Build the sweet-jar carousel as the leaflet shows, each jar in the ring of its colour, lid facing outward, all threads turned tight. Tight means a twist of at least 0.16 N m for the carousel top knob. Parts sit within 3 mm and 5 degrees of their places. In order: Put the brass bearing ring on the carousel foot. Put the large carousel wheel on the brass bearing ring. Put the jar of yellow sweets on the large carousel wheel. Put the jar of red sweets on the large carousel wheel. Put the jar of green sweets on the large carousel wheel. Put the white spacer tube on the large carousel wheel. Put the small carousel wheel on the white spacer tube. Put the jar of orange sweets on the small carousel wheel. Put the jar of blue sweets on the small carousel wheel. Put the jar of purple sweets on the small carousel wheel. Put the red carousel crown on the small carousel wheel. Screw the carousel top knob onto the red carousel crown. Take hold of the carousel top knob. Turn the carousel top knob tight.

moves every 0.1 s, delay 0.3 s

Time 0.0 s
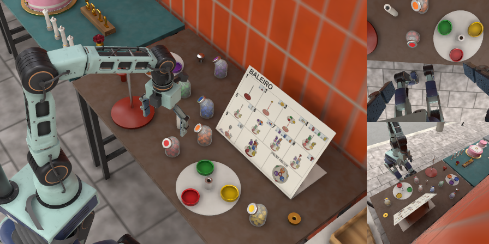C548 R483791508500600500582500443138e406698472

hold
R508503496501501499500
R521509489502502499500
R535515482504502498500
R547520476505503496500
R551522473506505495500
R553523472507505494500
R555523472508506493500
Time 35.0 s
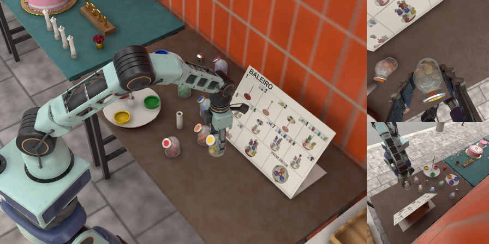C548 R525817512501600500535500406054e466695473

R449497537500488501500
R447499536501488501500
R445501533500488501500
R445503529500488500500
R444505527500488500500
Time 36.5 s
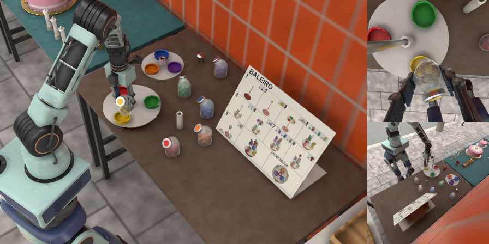C548 R441823564501600500583499444054e440685508

hold
R500509500499499500500e506507505
R500517500
R500518501
R500514501
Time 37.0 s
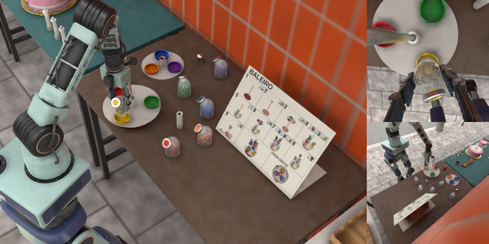C548 R438825565500600501583500445054e440688511

R500512500
R500510500
R500506499
hold
hold
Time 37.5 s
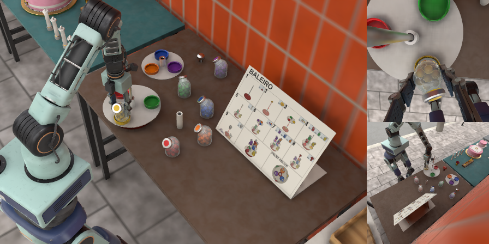C548 R438834566500600500584500446054e442692517

R500500500
hold
hold
R500501500500500500516
hold
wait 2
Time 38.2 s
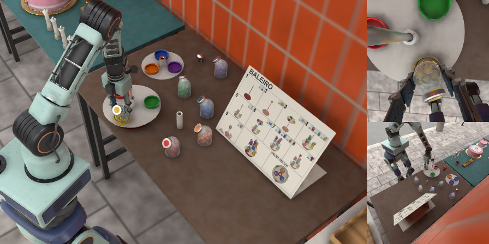C548 R438836565500600500584500446054e442693517

R500491500
R500476500
R500462500
R501454500
R503459499
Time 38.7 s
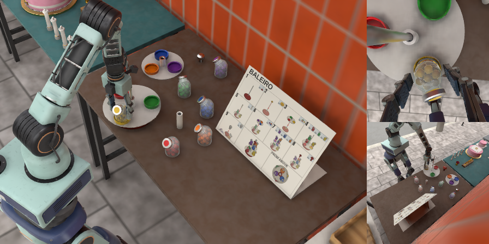C548 R438833565500600500584500445070e441690514

R507470496
R517484489500500501510e505493480
R532493479500501501500e513497477
R544502471e517500477
R550508468500502500500e519503479
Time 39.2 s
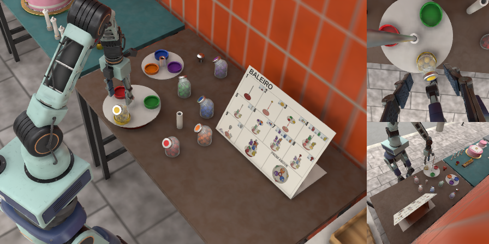C548 R440813564501600500584500446070e438680501

R552512467e521507480
R552514466500502500500e523510480
R551516467
R550519468
R541520474500501499500
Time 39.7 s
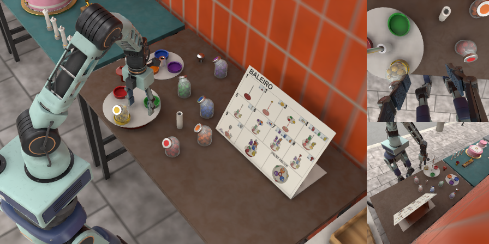C548 R465816548500600500582501443080e449683489

R529520481
R516514490
R506506496
hold
hold
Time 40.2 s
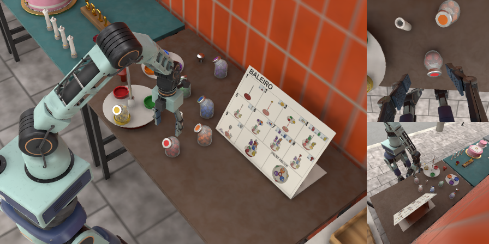C548 R486825534499600500581501442080e459689483

R500500501
R501505500500501500500
R501513499
R501522499499501500500
R501528500
